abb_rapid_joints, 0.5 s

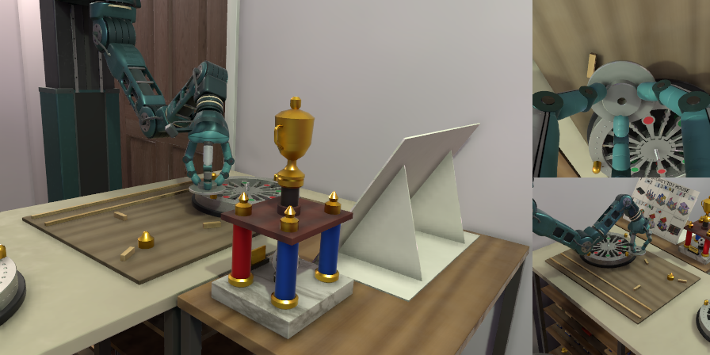R joints 9 41 85 -24 -93 -149, 604 -131 105, 0 -1 -100, -66 75 -1, 37, tips 0 -27 152, 25 14 152, -22 13 152. Torso joints 587. Base. Camera 1260 -828 353, -56 79 -24, 81 59 5
MoveAbsJ [9.1,41.3,85.3,-24.4,-93.1,-149.3], vmax, fine, tool0;
g_MoveTo 37.1;
Set_thumb [0.0,-26.9,152.5];
Set_index [24.6,14.2,152.2];
Set_middle [-21.9,12.6,152.2];
Set_torso [586.7];
Set_base [0.0,0.0,0.0];

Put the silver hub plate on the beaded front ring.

MoveAbsJ [-5.8,39.1,90.4,-32.4,-101.5,-140.3], vmax, fine, tool0;
g_MoveTo 22.5;
Set_thumb [0.0,-15.2,148.6];
Set_index [10.6,5.8,146.6];
Set_middle [-8.7,5.1,146.6];
